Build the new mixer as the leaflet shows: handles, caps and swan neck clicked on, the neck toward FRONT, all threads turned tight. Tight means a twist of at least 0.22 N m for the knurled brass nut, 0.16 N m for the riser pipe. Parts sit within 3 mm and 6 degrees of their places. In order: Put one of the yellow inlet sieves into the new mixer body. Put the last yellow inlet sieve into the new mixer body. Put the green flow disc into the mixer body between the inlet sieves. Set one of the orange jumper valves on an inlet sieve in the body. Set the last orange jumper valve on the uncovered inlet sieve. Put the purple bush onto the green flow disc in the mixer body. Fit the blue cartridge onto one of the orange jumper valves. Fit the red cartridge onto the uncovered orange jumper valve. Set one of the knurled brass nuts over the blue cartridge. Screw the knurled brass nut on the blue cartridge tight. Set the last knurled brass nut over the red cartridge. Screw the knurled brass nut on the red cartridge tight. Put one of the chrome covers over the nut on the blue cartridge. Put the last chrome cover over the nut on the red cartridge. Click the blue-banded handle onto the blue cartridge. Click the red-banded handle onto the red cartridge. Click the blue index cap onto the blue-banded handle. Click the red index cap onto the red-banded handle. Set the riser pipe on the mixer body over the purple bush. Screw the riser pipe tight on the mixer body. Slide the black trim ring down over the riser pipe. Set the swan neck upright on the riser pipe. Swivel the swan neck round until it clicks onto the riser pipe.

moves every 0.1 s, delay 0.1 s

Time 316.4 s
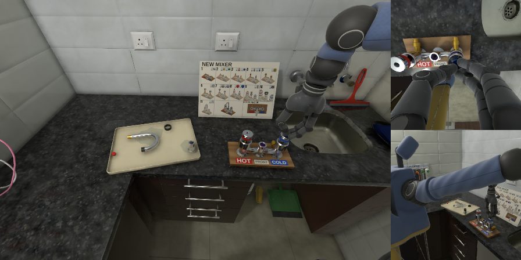C543 R587607368500600501599501485000t500492675i515512678m485507677e671498305 E494544

R500517498
R500517498
hold
hold
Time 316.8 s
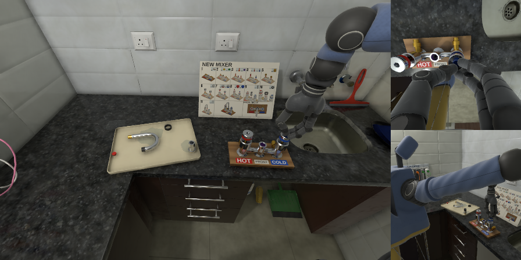C543 R587608368499600502599501485000t500493674i515513678m485507677e672498305 E494544

R501512498
R501507498
R500502498e499499500
R499498498t500501500i500495499
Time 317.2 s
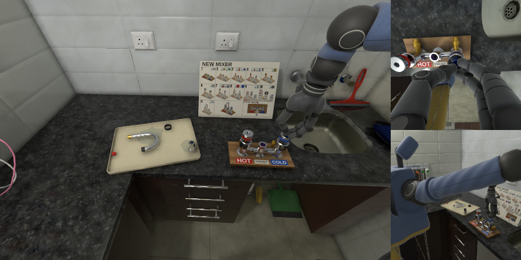C543 R587607368499600501599501485000t500492675i515512678m485507677e672498304 E494544

R499498498i500499500
Rt500500499i500502500m500501500
Rt500498499i500503500m500503500
Rt500497499i500505499m500504500
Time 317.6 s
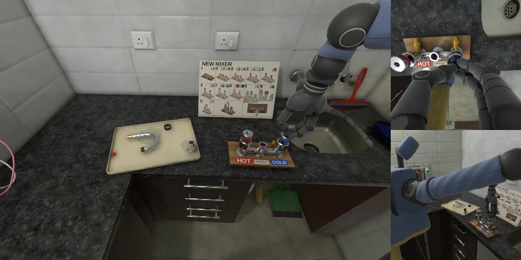C543 R587607367499600500599501485000t500491675i515512678m485508677e671497304 E494544

Rt500495500i500506500m500505500
Rt500492501i500507500m500509500
Rt500493502i500503500m500508501
Rt500494502
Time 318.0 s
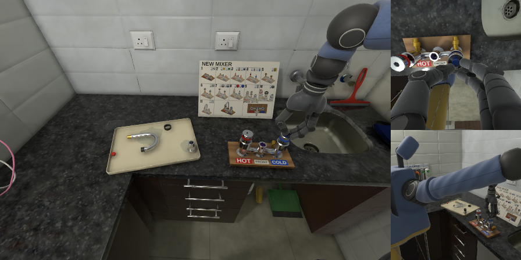C543 R587607367499600500599501485011t500484675i515519678m485515677e671497304 E494544

hold
R499497499
R499493499t500499500m500501500
R498487499
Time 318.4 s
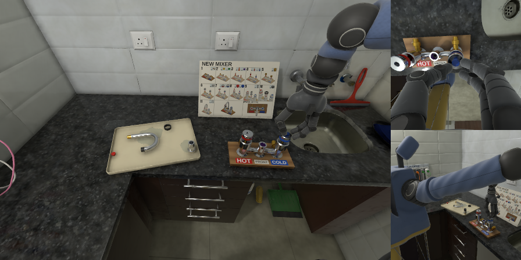C543 R587606367499600500599501485015t500481677i515519678m485518678e671496303 E494544

R495478499500501500500
R489472499500503500500
R477479500500506500500e487482508
R465490500499508500500
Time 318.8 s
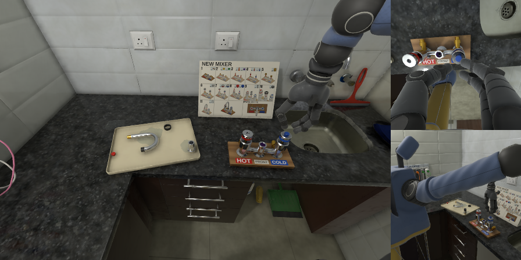C543 R584597367499600501598501482016t500480677i515519678m485518678e670493303 E494544

R451500501499512500500
R441507501500515500500e464482540
R436510501500516500500t500503499i500498499m500498499e459482543
R435510500500516501500t500502500i500498500m500498500e456486543
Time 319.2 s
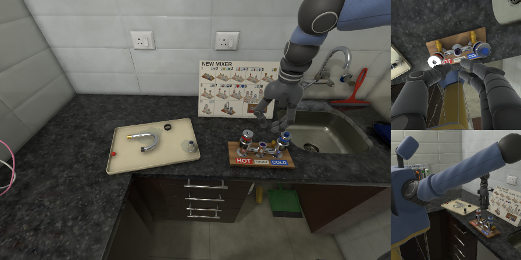C543 R562598367501600500593499464016t500480676i515519678m485519678e656483316 E494544

R434510500500516501500t500502499m500498499e454490543
R434510500500517501500t500503499i500498499m500498499e453493542
R434510500500517502500t500499500i500501500m500501500e450498541
R434510501501517502500t500501500i500499500m500499500e449500538
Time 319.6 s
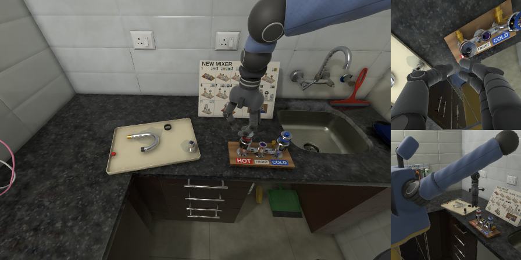C543 R535603367501600500581499442010t500483675i515516677m485516677e632476335 E494544

R434511501501517501500t500502500i500498500m500499500e446503537
R434511500500517501500e444505535
R433510501500517501500e443506532
R434510501500517501500t500497501i500501501m500501501e444509529
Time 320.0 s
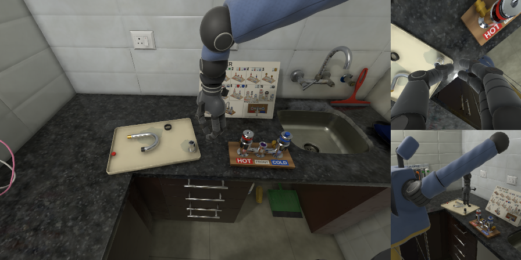C543 R504609368501600500562499421007t500485675i515515677m485515677e599475354 E494544

R434510501500517501500e443512527
R434510501501516501500e443514524
R434510501501516501500e444515521
R435510500501517501500e443516517
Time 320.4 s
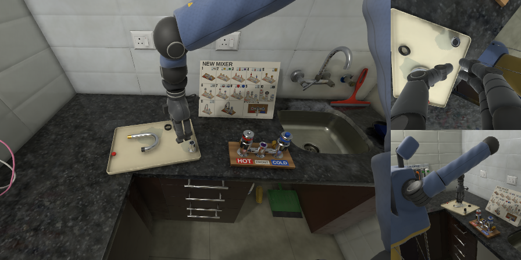C543 R476614368501600500540499409012t500482676i515516678m485517678e572480364 E494544

R434510501501517501500e442516514
R435511501500517501500e443519512
R435510501500517501500e443519509
R435510501501517501500e443520506
